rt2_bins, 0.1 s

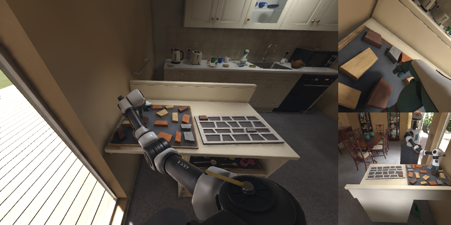R 675 -305 964, 0 0 -100, 71 -71 0, 84, tips 15 -3 124, 24 96 126, 7 96 126, -10 40 66, -22 39 60. Base. Head -38 36. Camera 80 -57 1463, 62 -50 -61, -61 -79 2

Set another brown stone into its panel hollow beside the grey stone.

0 128 129 122 128 128 126 34 128 128 128 128 128 128 128 128 128 128 128 128 128 128 128 128 128 128 128 128
